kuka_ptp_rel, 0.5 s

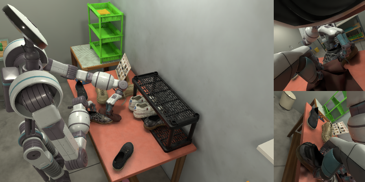R joints 22 12 -67 111 -6 -72 10, 389 198 54, 25 -17 -95, 55 83 0, 58, tips 23 18 153, 29 96 154, 5 97 154. L joints 49 32 -58 71 106 -102 -111, 515 140 72, -31 -23 -93, 74 56 -38, 0, tips 21 -40 153, 33 -61 154, 7 -60 154. Torso joints 562. Base. Camera -20 -1189 1399, 40 69 -61, 88 -46 7

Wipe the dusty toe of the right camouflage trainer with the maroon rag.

R: PTP_REL {A1 0.10, A2 0.16, A3 0.18, A4 -0.05, A5 0.38, A6 0.21, A7 -0.06}
R: GRIP(38.8)
R: SET_thumb({thumb_x 0.4, thumb_y 3.1, thumb_z -0.6})
R: SET_index({index_x 0.7, index_y -2.3, index_z -0.1})
R: SET_middle({middle_x 0.3, middle_y -1.5, middle_z 0.1})
L: PTP_REL {A1 -2.71, A2 2.80, A3 0.80, A4 5.41, A5 0.14, A6 1.13, A7 1.73}
L: GRIP(0.0)
